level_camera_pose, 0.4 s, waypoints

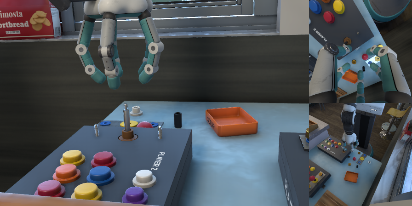R -55 114 568, 0 100 0, 23 0 97, 66, tips 0 -48 147, 36 -12 147, 21 29 147, -23 32 147, -36 -11 147. Base. Camera 1050, -1 28 96, 100 5 0
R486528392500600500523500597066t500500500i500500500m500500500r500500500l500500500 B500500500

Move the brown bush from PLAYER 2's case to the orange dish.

R487530379500600500523500597036t500518500i488504500m493490499r509488499l512504500
